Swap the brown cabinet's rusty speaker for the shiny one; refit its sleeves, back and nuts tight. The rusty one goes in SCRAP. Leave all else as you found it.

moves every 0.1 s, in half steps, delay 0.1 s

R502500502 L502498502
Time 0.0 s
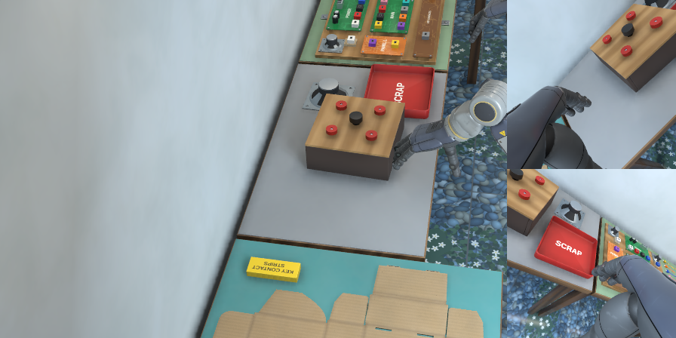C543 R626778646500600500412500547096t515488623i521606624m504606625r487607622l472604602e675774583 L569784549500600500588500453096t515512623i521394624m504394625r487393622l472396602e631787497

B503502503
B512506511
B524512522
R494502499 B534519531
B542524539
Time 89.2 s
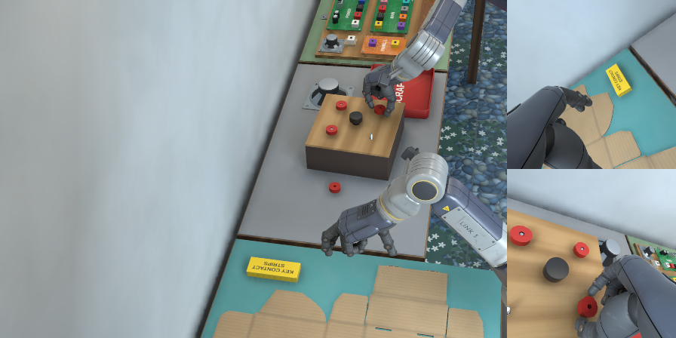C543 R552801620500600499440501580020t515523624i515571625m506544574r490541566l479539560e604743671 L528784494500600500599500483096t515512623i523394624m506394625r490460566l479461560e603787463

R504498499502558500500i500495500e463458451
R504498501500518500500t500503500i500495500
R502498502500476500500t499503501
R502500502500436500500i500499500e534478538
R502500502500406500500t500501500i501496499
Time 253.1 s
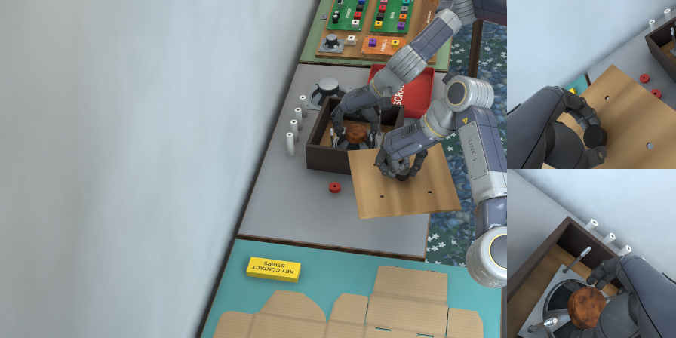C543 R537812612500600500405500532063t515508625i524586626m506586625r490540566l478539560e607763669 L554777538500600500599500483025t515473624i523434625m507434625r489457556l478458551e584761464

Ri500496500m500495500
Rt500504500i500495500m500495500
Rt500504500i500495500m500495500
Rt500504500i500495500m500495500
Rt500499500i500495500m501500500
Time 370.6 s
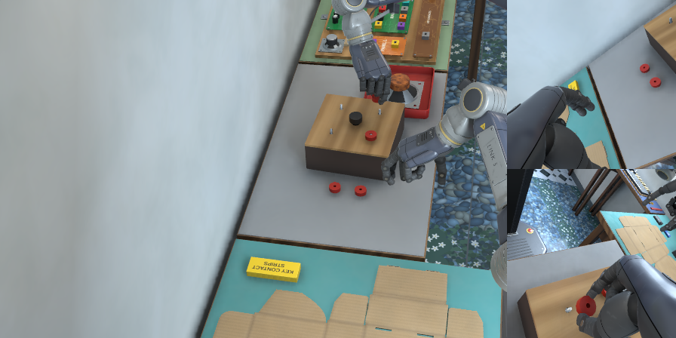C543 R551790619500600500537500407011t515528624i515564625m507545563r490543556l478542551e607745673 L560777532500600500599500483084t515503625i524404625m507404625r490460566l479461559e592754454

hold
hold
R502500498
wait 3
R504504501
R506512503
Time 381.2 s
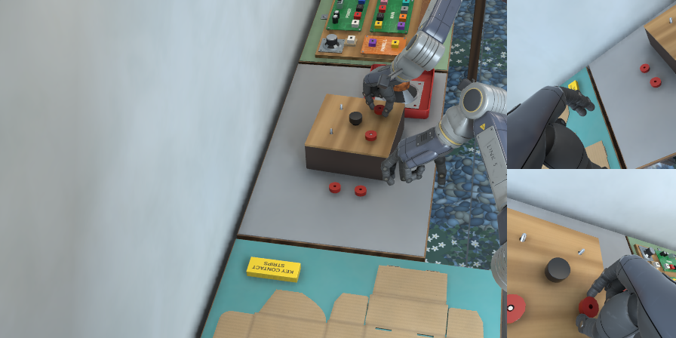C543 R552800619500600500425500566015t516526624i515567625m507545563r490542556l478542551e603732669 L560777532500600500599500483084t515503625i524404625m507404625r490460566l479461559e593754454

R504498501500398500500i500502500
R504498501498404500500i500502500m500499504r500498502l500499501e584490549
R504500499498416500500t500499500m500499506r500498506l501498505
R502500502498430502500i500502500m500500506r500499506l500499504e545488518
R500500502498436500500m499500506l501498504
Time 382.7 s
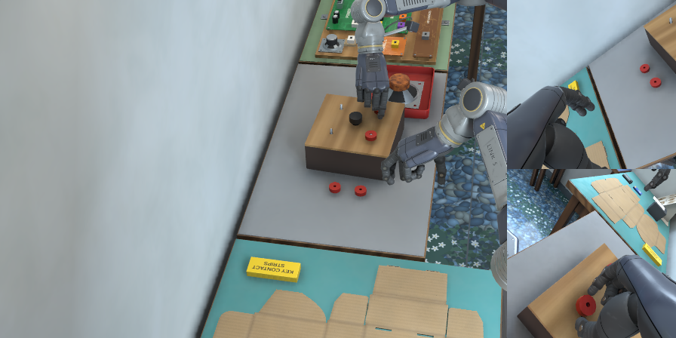C543 R552800619500600499508499400019t515523624i516571625m506543574r490540566l479539559e617756679 L560777532500600500599500483084t515503625i524404625m507404625r490460566l479461559e592754454

R502498500502462500500
R502498502500504502500t499503500i499496500
R502500502500546502500t499498500
R502500502502582500500t500498500i500496500e562506542
R502498502500600500500t501504499
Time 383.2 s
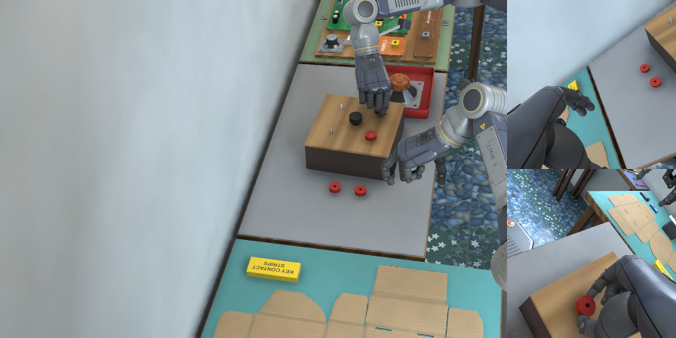C543 R552800619500600500509500400014t514525624i515566625m506543574r490540566l479539559e613755676 L560777532500600500599500483084t515503625i524404625m507404625r490460566l479461559e593754454

R502498502500602500500t501510498i501492498m500500497r500500498l500501498e572488540
R502500500500596500500t502515497i502488496r500500497l501500497
R502498500498586502500t502512497i502488496m500500497r500500497l501501497
R502498498498580500500t502513497i502487496m500500497r500500497l501501497
R504500497500578500500i501488496m500500497r500500497e506494503
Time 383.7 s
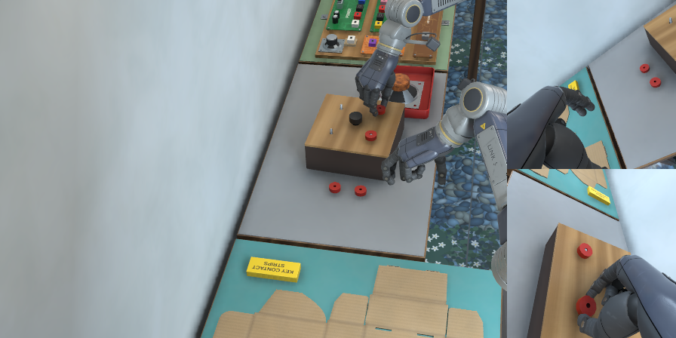C543 R552800619500600500427500431010t514528624i516564625m506543571r490540563l479540556e630751686 L560777532500600500599500483084t515503625i524404625m507404625r490460566l479461559e593754454

R504500497500580500500m500500497r500500497l500500498e493520495
R502498498500582500500t504513497m500500497r500500497l500500498
R502498498500586500500
R502498498500590500500m500500497r500501497l500501498
R500498498500598500500e417512455
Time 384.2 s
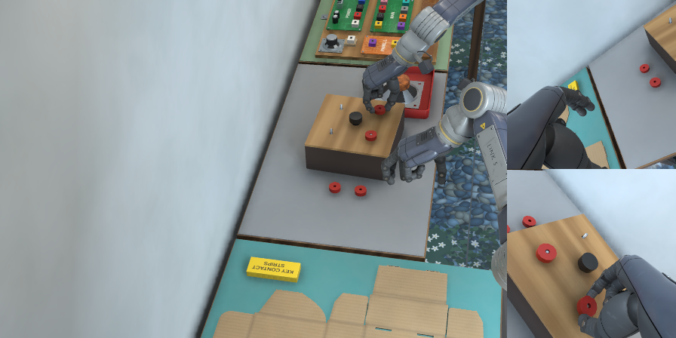C543 R552800619500600500400500503010t513528624i515564625m507544566r490541558l479540553e626752684 L560777532500600500599500483084t515503625i524404625m507404625r490460566l479461559e593754454

R500498498500606500500
R502498498500608498500m500501498r500501499l500501499e403502429
R502500498500608498500e407462426
R502498498502598498500e422444432
R502498498502576498500e446450447
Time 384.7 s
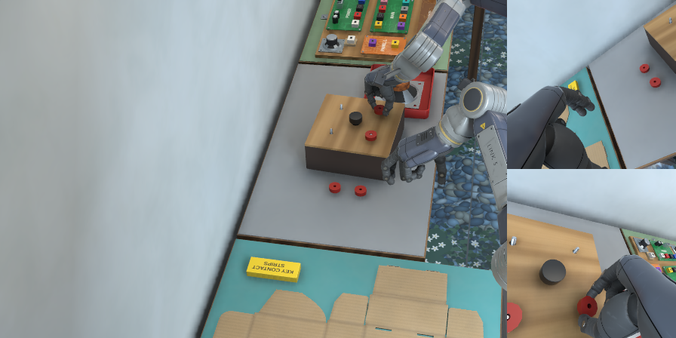C543 R552800619499600499447501585011t513528624i515564625m507544563r490542556l478542551e603751669 L560777532500600500599500483084t515503625i524404625m507404625r490460566l479461559e593754454

R502498498502540498500t503507499i501494499e469454466
R502496498502498498500t500499500i500499500e493462495
R500498500500456500500t500498500i500501500e520474526
R500498500500418500500t500497500i500502500
R504500499500398498500t500496500i500503500e568474567
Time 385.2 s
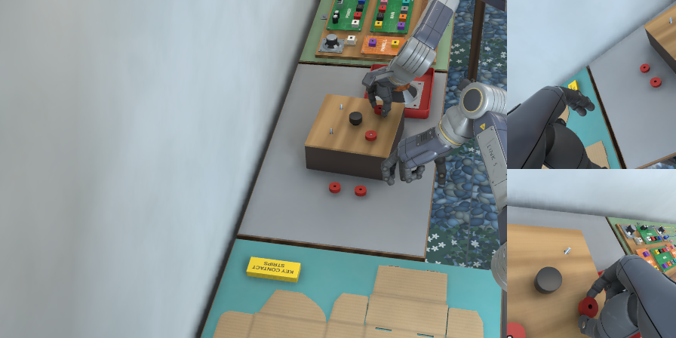C543 R551800619499600499448500585014t513526624i515566625m507545563r490542556l478542551e598740664 L560777532500600500599500483084t515503625i524404625m507404625r490460566l479461559e593754454

R506500501502394498500t500497500
R504498501500396500500e590484566
R502498502500400500500t501499500i500501500m500499505r500500503l500498504
R504500501500408500500t502499500i500502500m500498507r500499504l500499503e577488542
R502500502498420500500m500499507r500498507l501498506
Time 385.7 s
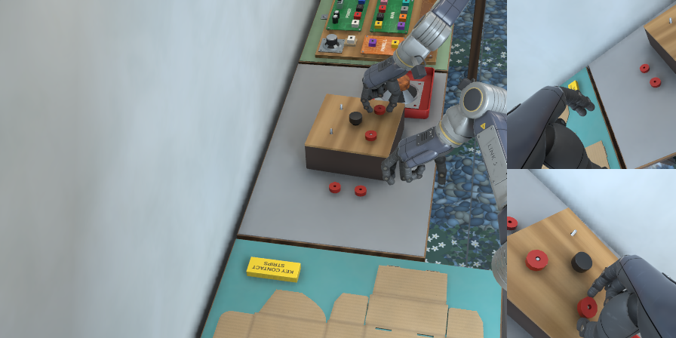C543 R552800619501600500400501504018t513523624i515569625m507544566r490542558l478540553e620735682 L560777532500600500599500483084t515503625i524404625m507404625r490460566l479461559e593754454

R500498502498430500500m500500505
R500498502498434500500m500501504r500500504l500500503
R500498500498436500500m500500502r500500502l500500502
R500498500500436502500m500501502r500500502l500500502
R500498500500434502500e498580500
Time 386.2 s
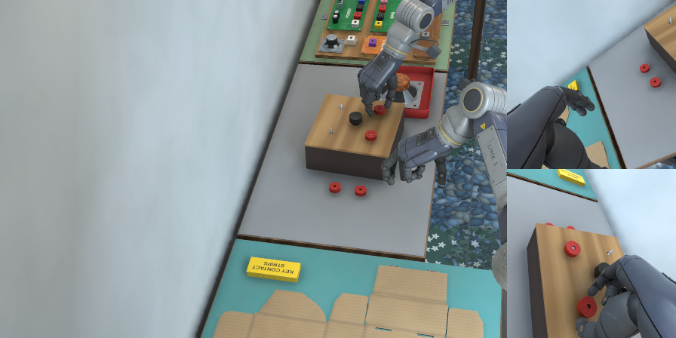C543 R552800619500600500419500442019t514523624i515571625m507543573r490540565l479539558e630735686 L560777532500600500599500483084t515503625i524404625m507404625r490460566l479461559e593754454

R502500500500424500500e482614486
R504502499500410500500
R502500500500402500500
R500498500500396502500
R502498498500402502500t500504500i500495500e421494453
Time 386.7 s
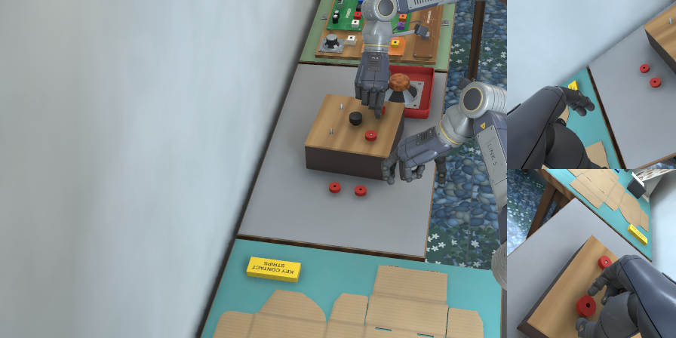C543 R552800619500600499487499401020t514523624i515571625m507544574r490540566l479539559e622755682 L560777532500600500599500483084t515503625i524404625m507404625r490460566l479461559e593754454

R504500497502422500500
R502498500502458500500t500504500i500495500
R502498502500500502500t500503500i500496500
R502500502502540502500t501502500e532500524
R502500502502578500500t501506499i501493498m500500498r500500498l500500498
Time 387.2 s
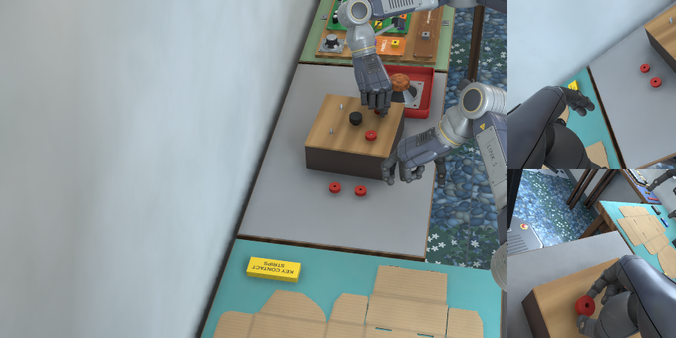C543 R552800619500600499525499403013t514526624i515565626m507544574r490540566l479539559e610754674 L560777532500600500599500483084t515503625i524404625m507404625r490460566l479461559e593754454

R502498502500600500500t502512497i502488496m500500497r500500497l501500497e577506546
R502498502498604500500t502512497i502487496m500500497
R504498501498598500500t502514496i502486496m500500497r500500497l501501497e561478532
R504498499500586500500m500500497r500500497
R504498497500578502500t503513497m500500497l500500498
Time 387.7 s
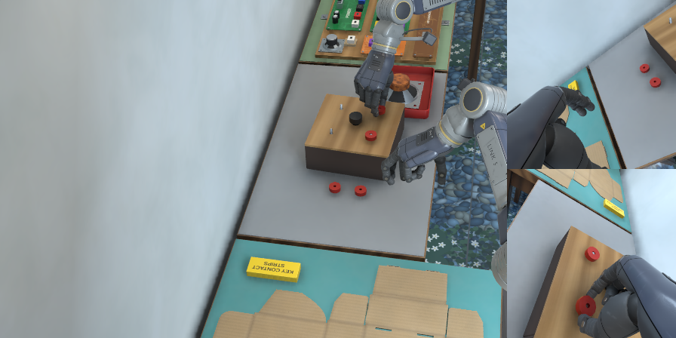C543 R552800619501600500440500420011t514528624i515564625m507544570r491540562l479540556e628752685 L560777532500600500599500483084t515503625i524404625m507404625r490460566l479461559e593754454

R504498497500576502500m500500497r499500497l500500498e511476507
R504498497500576500500
R504500497500574500500m500500497r500501497l500501498
R504500497500578500500
R501498496500586500500m500500497l500501498e440502474
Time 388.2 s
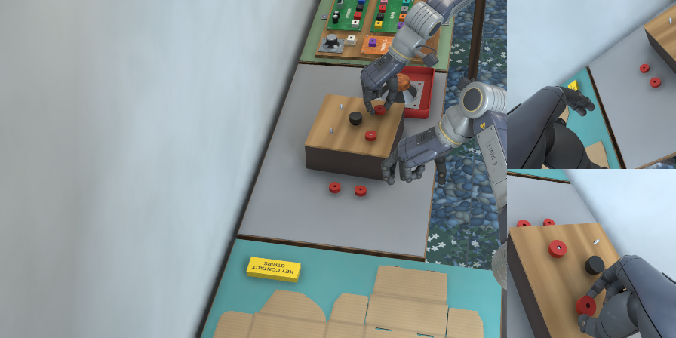C543 R552800620501600500402500479011t514528624i515564625m507544565r490541558l479541552e630746686 L560777532500600500599500483084t515503625i524404625m507404625r490460566l479461559e593754454

R501498496500594500500m500501498r500501499
R501498496502602500500e405510445
R501498496502608500500
R501498496502608500500t504513497r499501499e404494421
R501498496502604500500e417460425
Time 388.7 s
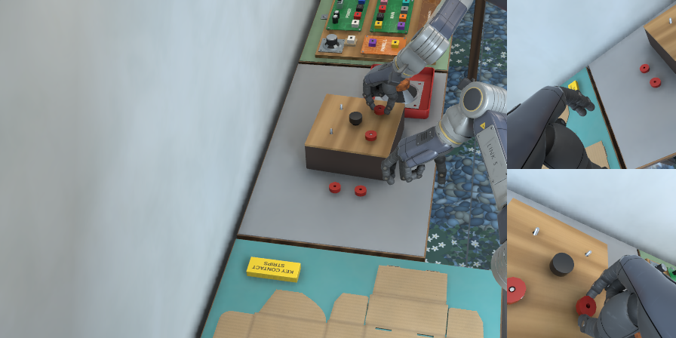C543 R552800620501600499426501568011t513528624i515564625m507545563r490542557l478541551e609749674 L560777532500600500599500483084t515503625i524404625m507404625r490460566l479461559e592754454

R501498496502584500500e439450438
R499498496502558500500e459460455
R499496496500530502500
R499496496500510502500
R499498496500502500500
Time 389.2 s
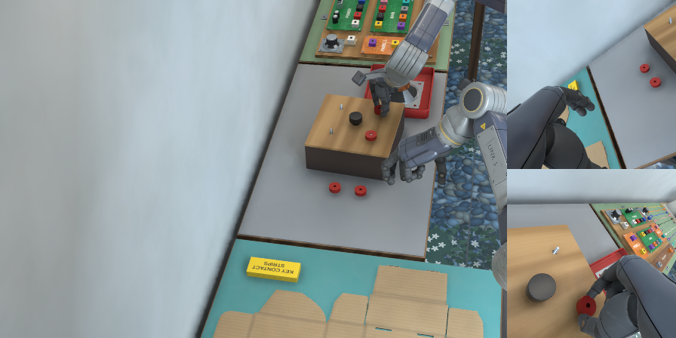C543 R552800620500600500474500597011t514529624i515565625m507545563r490542556l478541551e596740661 L560777532500600500599500483084t515503625i524404625m507404625r490460566l479461559e593754454

hold
R502498500
hold
hold
hold
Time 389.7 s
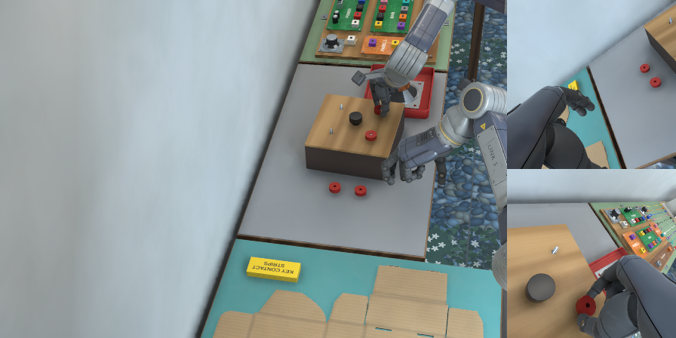C543 R553800620500600500475500597011t514528624i515565625m507545563r490542556l478541551e596740661 L560777532500600500599500483084t515503625i524404625m507404625r490460566l479461559e593754454

R502498500
hold
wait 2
R498498498500484500500t503512497i502487496r500501500e502482502
R495498495500464500500t502505499i501494499
R495498497500434502500t500499500i500501500r500499500e531472536
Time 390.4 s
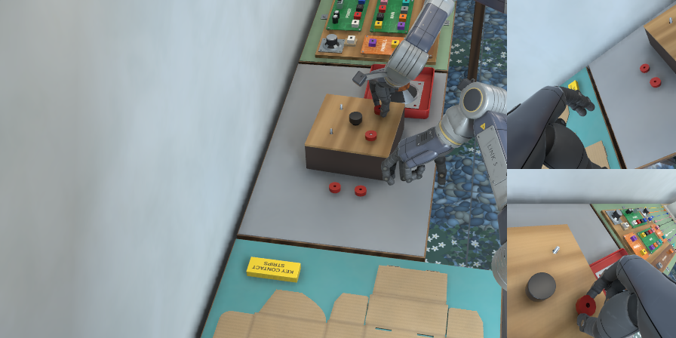C543 R553800620500600500470500595011t515528624i515564625m507545563r490542556l478541551e596739662 L560777532500600500599500483084t515503625i524404625m507404625r490460566l479461559e593754454

R498498498498406502500t500498500i500501500r500499500
R502498500500394500500t500497500i500503500e577476572
R504500501500392500500t500496500i500503500e586478567
R504498501500398500500t499495500i500504500m500499504r500499502l500499502
R504500501500404500500t500497500i500503500m500498507r500499506l500498505e584490551
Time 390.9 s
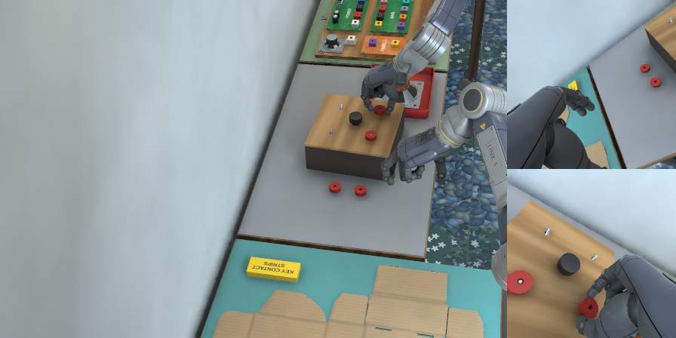C543 R552800619501600500408501540017t515525624i515568626m507545563r490542556l478541551e612732677 L560777532500600500599500483084t515503625i524404625m507404625r490460566l479461559e593754454

R502500500498414500500t500499500m499498507l500499504
R500498502498428500500m499500506e547488522
R500498502498438502500r500500502l501500502
R502498502498440502500m500500502r500500502
R502500502500438500500m500500502r500500502
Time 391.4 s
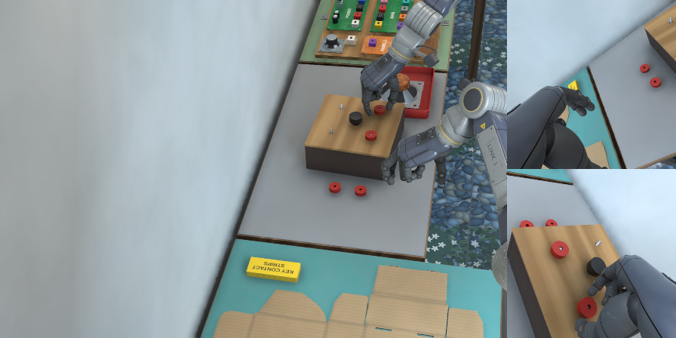C543 R552800619500600500406500465020t515522624i515572626m506543572r490541562l478540556e628729685 L560777532500600500599500483084t515503625i524404625m507404625r490460566l479461559e593754454

R500500500500438500500r500500502l500500502
R500498498500438500500r500500502e496590503
R502498498500426502500l500500502e484618490
R504500499500410500500
R502500502500400500500
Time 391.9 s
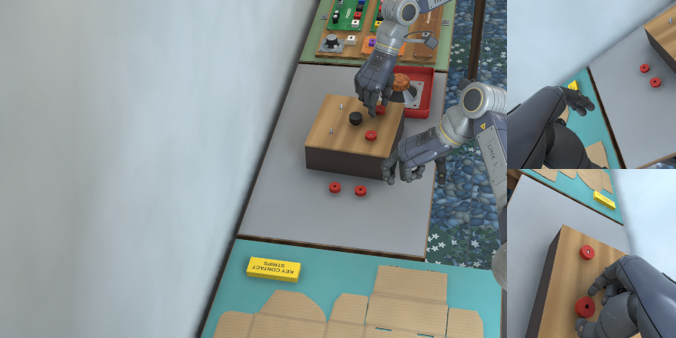C543 R552800619500600500444500417020t515522624i515572626m506543574r490541565l478540559e628748685 L560777532500600500599500483084t515503625i524404625m507404625r490460566l479461559e593754454

R502500500500396502500
R502500498500404502500t500505500i500494500e423496452
R502498498502424500500
R502498500502462500500t500505500i500493500
R504498501500504500500t500504500
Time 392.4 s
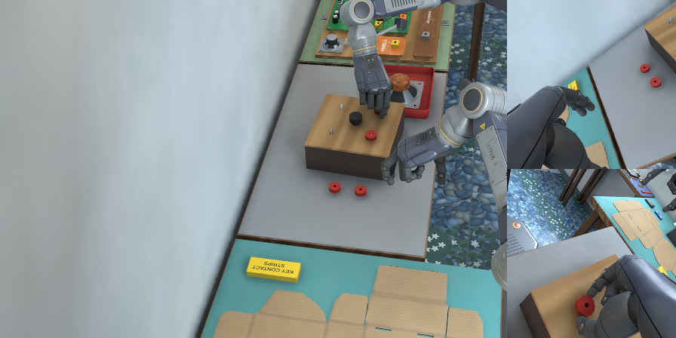C543 R552800619500600499529499404015t515526624i515567626m506543574r490541566l478540559e610752674 L560777532500600500599500483084t515503625i524404625m507404625r490460566l479461559e593754454

R504500501502546500500t500502500i500496499e534502526
R502500502502582500500t501507498i501491497m500500498r500500499l501500499
R502500502500602502500t503513497i502487496m500500497r500500497l501500497e582500549
R502498502500606502500t503514496i502486496m500500497
R504498499500598500500t504515496i502486496m500500497r500500497l501500497e559454534
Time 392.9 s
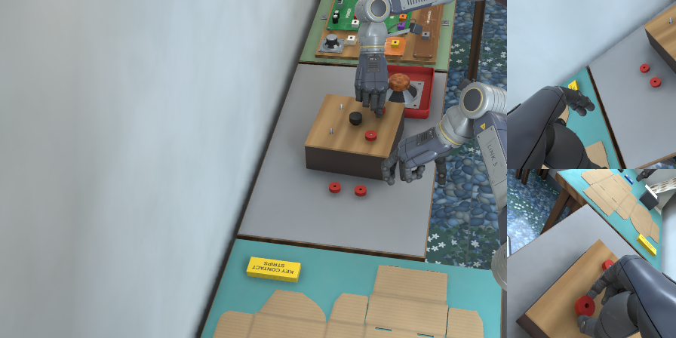C543 R552800619500600500479500402011t513527624i515564625m506543572r490541564l479540558e621753682 L560777532500600500599500483084t515503625i524404625m507404625r490460566l479461559e593754454

R504498499498582500500m500500497r500500497
R504498497498572500500m500500497l500500498e518434512
R504498497500568500500m500500497r500500497l500500498e500420500
R505498495500566500500
R505498495500566500500m500500497r500501497l500501498
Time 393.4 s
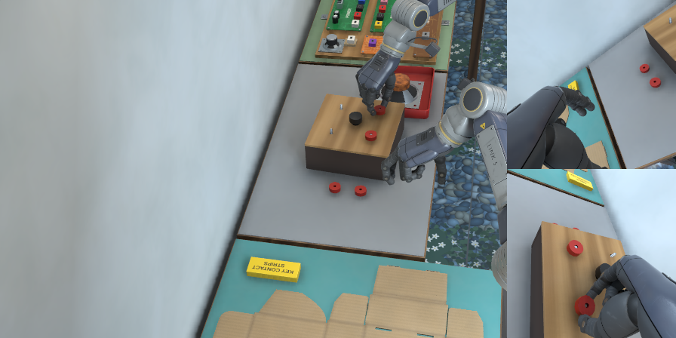C543 R552800620501600500416501445010t513528624i515564625m506544568r490540560l479540554e630737686 L560777532500600500599500483084t515503625i524404625m507404625r490460566l479461559e592754454

R505498495500568500500
R503498494500576502500t506514497m500500497l500501498
R503498494500584502500m500501498r500501498
R501498494500594502500
R501498492500602500500e405516441
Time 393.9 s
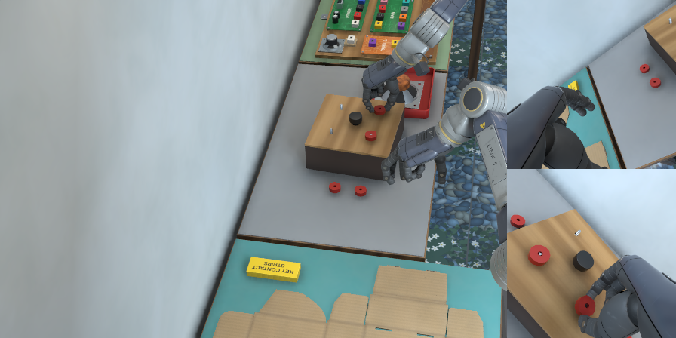C543 R552800620500600500401501513011t513528624i515564625m506544564r490542557l478541551e621734682 L560777532500600500599500483084t515503625i524404625m507404625r490460566l479461559e592754454

R499498492500606500500t506513496i502487496r499501500l500501500e403514427
R499498492500608500500t506512497i502488497e412520421
R499498492502596500500t507512497i502489497e429502425
R499498492502574500500t507513496i502487496e449474437
R497496494500540502500t504507499i501493498e475460463
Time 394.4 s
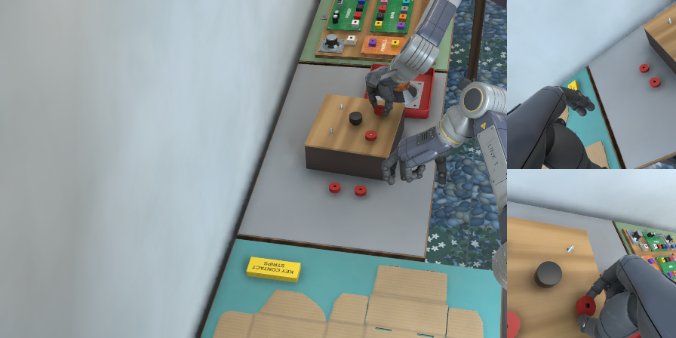C543 R552801620501600499454501589012t513528624i515564626m506545563r490543556l478542551e599737665 L560777532500600500599500483084t515503625i524404625m507404625r490460566l479461559e593754454

R497496494500498502500t500499500i500499500e496454486
R497498496500456502500t500498500i500501500e518458516
R498498498498418500500t500496500i500501500
R500498500500398500500t500496500i500502499
R504498501500392502500t500495500i500505499m500500502r500499502l500499501
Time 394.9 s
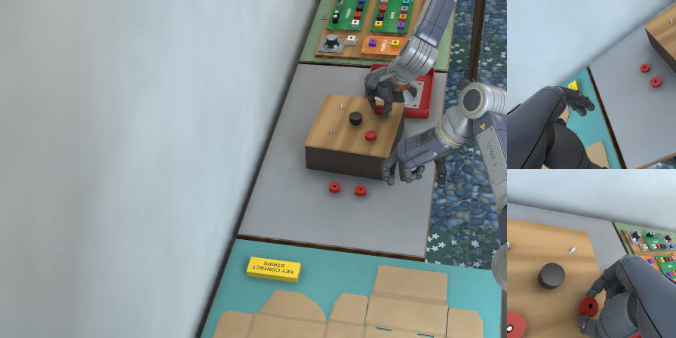C543 R552800619500600500440501580015t513526624i515567626m506545563r490543556l478542551e600727665 L560777532500600500599500483084t515503625i524404625m507404625r490460566l479461559e593754454

R504498501500396502500t501497500m500499505r500498504l501498505e586492567
R502498502500408502500t502499500i500503500m500500506r500499503l500499503
R502498500498416500500m500500506r500499506l501498503
R502500500498424500500m500500506l501498503e559512534
R502498502498432500500m500500502r500499505e546528528
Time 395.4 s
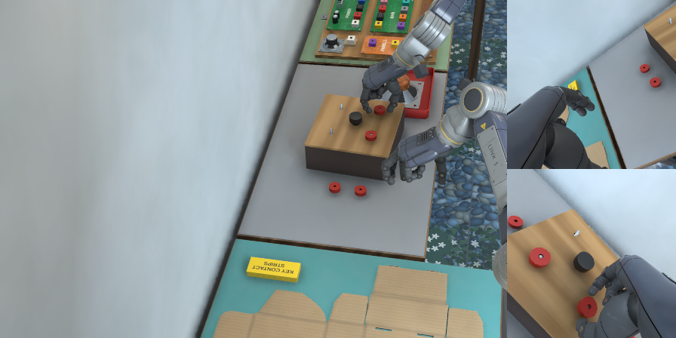C543 R552800619501600500400501500021t514522624i515572625m506544570r490541561l478540555e621725681 L560777532500600500599500483084t515503625i524404625m507404625r490460566l479461559e593754454

R502498502500436500500m500500502r500500502
R500498500500436502500m500500502r500500502l500500501
R500500500500436502500l500500501
R500498500500438502500e507576509
R502498498500436500500l500501501e498606502
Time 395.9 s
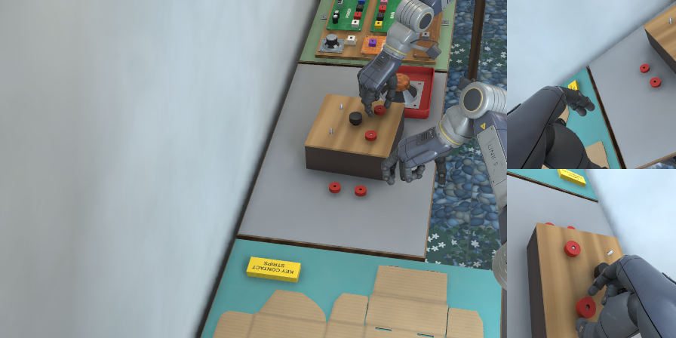C543 R552800619500600500419500441021t514522624i515572625m507544574r490540566l479538558e629732686 L560777532500600500599500483084t515503625i524404625m507404625r490460566l479461559e593754454

R502498500500422500500e475618483
R502500500500406500500
R504502499500398500500
R502500500500396502500t500502500i500498500
R502500498500410502500t500504500i500496500e423490452
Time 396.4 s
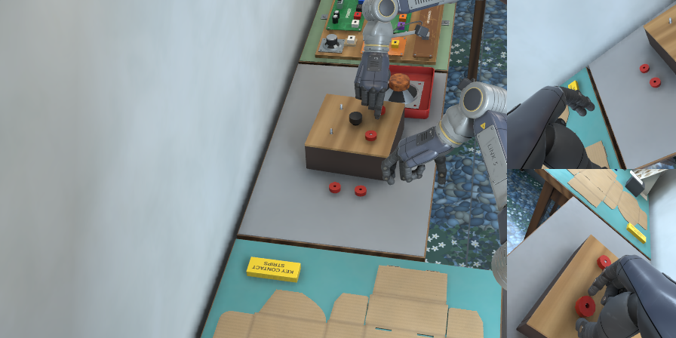C543 R552800619500600499485499401021t514522624i515572625m507544574r490540566l478539559e620755681 L560777532500600500599500483084t515503625i524404625m507404625r490460566l479461559e593754454

R502498498502434500500i500496500
R502498502502474500500t500503500i500496500
R502498502502516500500t500503500i500496500
R504500501502558500500t500498500i500495500e545506532
R504500501500590502500t501502500i500498500r500500499
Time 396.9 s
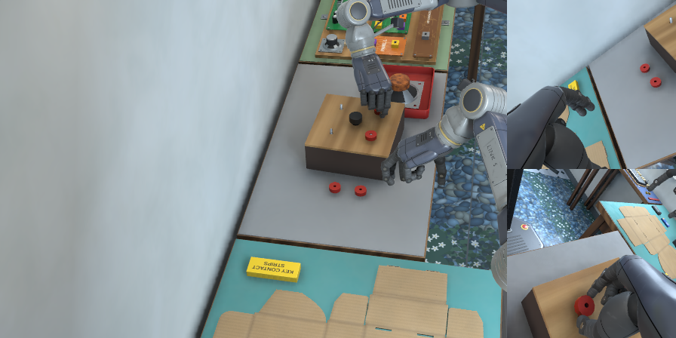C543 R552800619500600500526500404014t514526624i515567625m507544574r490540566l478539559e610753674 L560777532500600500599500483084t515503625i524404625m507404625r490460566l479461559e593754454

R504498501500602502500t502507498i501494498m500500498r500500498l501500499e579500545
R502498500500602500500t502513497i502490496m500500497r500500497l501500497
R500498500498592500500t502512497i502488496m500500497r500500497e550470527
R500498500498582502500t502513497m500500497r500500497l501500497
R502498498500576502500m500500497r500500497e520470511
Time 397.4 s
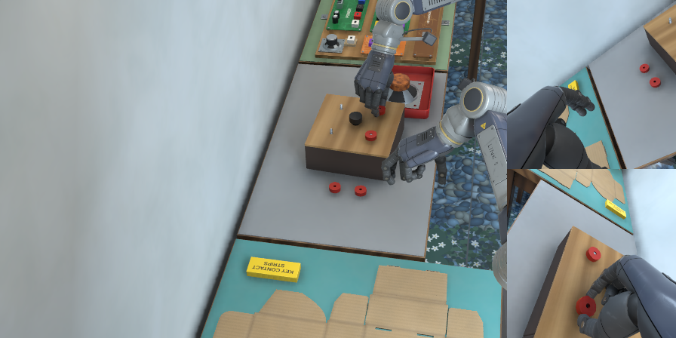C543 R552800619500600500442500419011t514528624i516564624m507544571r490540563l479539557e629751685 L560777532500600500599500483084t515503625i524404625m507404625r490460566l479461559e593754454

R504498497500574500500m500500497r500500497l500501498
R502498498498574498500m500500497r500500497l500500498
R502498498500574500500
R502498498500580500500t504513497m500500497r500501497l500501498
R502498498500588500500
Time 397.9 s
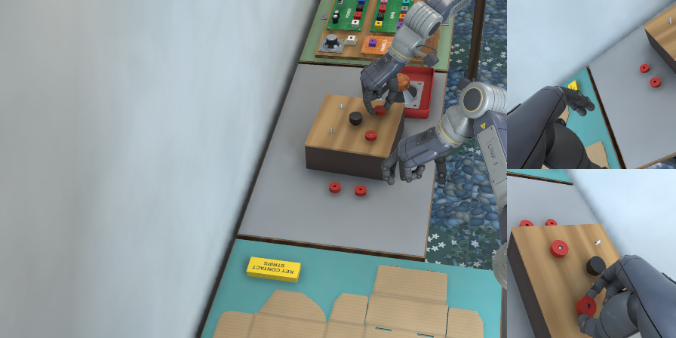C543 R552801619500600500403500477011t513528624i516564625m507544567r490540559l479540553e629745686 L560777532500600500599500483084t515503625i524404625m507404625r490460566l479461559e593754454

R500498498500596500500m500500497e417512455
R499498496500604500500m500501498r500501499l500501499
R499498496502608500500e401514427
R501498496502610498500e406486422
R501498496502600498500t505513497r500501499e421454426
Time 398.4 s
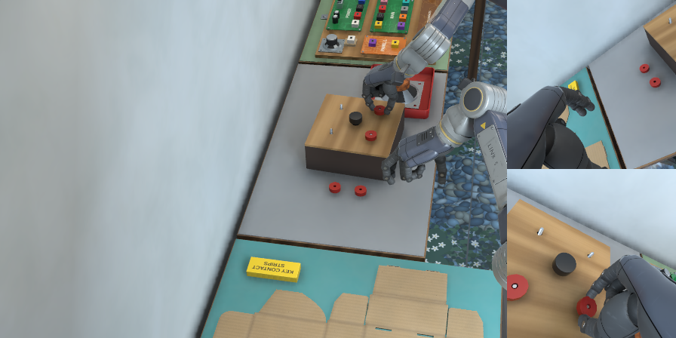C543 R552801620500600499423500564011t513528624i516564625m507545563r490541557l478541551e608749673 L560777532500600500599500483084t515503625i524404625m507404625r490460566l479461559e593754454

R502498498502578498500e446450443
R502496498502550500500e466466460
R500496498500524500500
hold
hold
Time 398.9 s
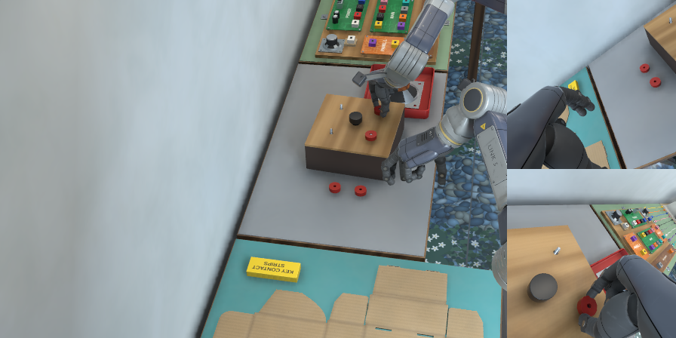C543 R552800619499600500474500597011t513529624i515565625m507545563r490542556l478542551e596740661 L560777532500600500599500483084t515503625i524404625m507404625r490460566l479461559e593754454

R502500500500500500500
hold
Rt506512497r499501500
hold
Rt505511497i501489497
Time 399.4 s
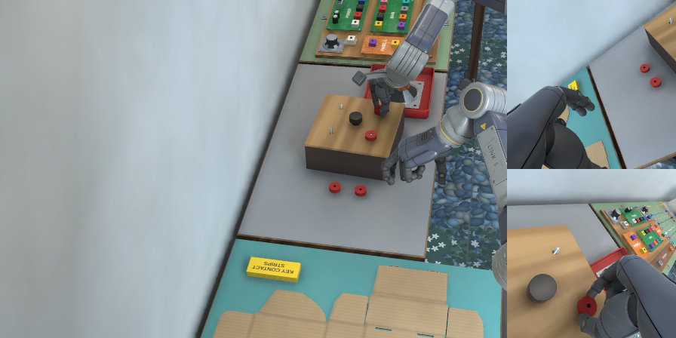C543 R552801619499600500475500597011t514529624i516565625m507545563r490542556l478542551e596741661 L560777532500600500599500483084t515503625i524404625m507404625r490460566l479461559e593754454

R500498498500488498500t502505499i500495499e500484498
R497498496501472496500t499500500i500501500r501499500
R498498498500444498500t499498500i500501500e524472527
R500498500500412498500t500497500i501502500
R504498501500396500500t500496500i500503500e572476571
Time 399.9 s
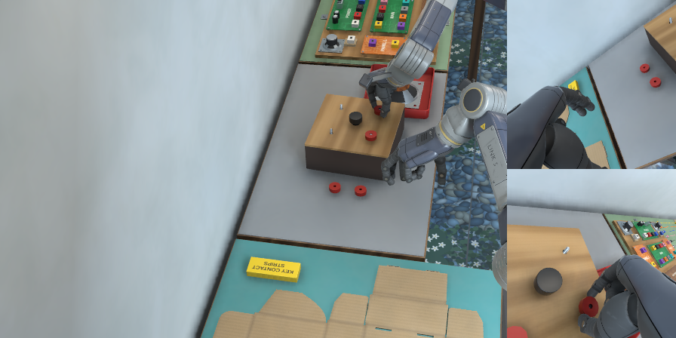C543 R551800619500600500453500588013t513527624i515567625m507545563r490542556l478542551e598736664 L560777532500600500599500483084t515503625i524404625m507404625r490460566l479461559e593754454

R506500501500392500500i500502500
R506500501500396500500e588486562
R504500501500402500500t500498500i500501500m500499504r499500503l500499501
R502500502500410500500t501499500m500498507r500499504l501498505
R500498502498424500500t501499500i500502500m500499507r500497504l500499504e552490523
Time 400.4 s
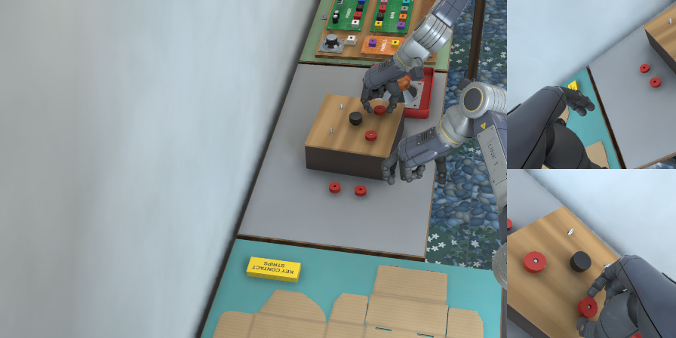C543 R552801619500600500400500509018t513523624i515569625m507544564r490542557l478541551e620731681 L560777532500600500599500483084t515503625i524404625m507404625r490460566l479461559e593754454

R500498502498434500500m499500506r500499505l500499502
R500498500498438500500r500500504l500500502
R500498500500438500500r500501503
R500498500500438500500m500500502r500500502
R502498500498438500500r500500502l500500502e503586506
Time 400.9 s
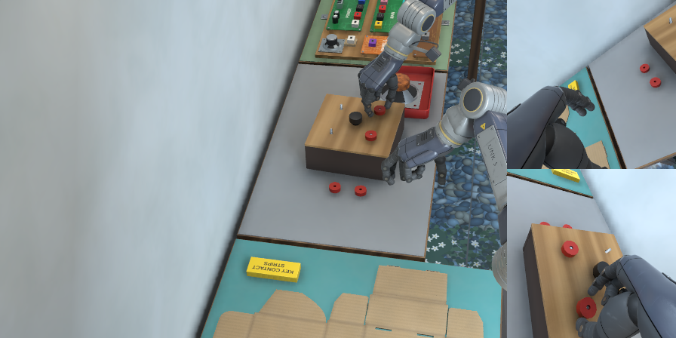C543 R552800619501600500416501446020t514523624i515572625m506543573r490540564l478540557e629731686 L560777532500600500599500483084t515503625i524404625m507404625r490460566l479461559e593754454

R502500500500428500500e491616495
R502500502500414500500
R502500500500402500500l501499501
R502500498500396502500
R502500498500402502500t501504500i500496500
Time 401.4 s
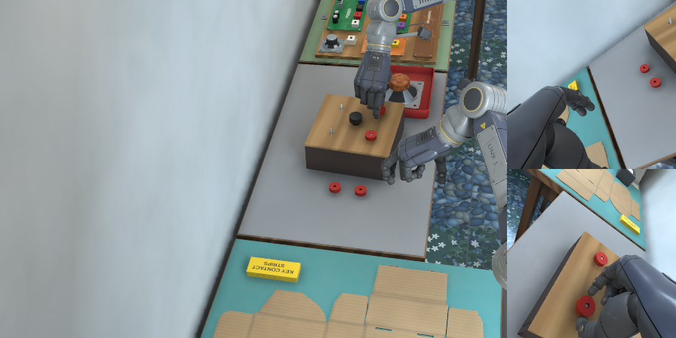C543 R552800619501600500475500403020t514523624i515572625m506543574r490540566l478539559e622752682 L560777532500600500599500483084t515503625i524404625m507404625r490460566l479461559e593754454

R502498500500420500500e435490457
R504498499502452500500i500496500
R502498502502496502500t500503500i500496500
R502500502500538500500t500498500i500496500
R504500501500576500500t500499500i499500500e558504540
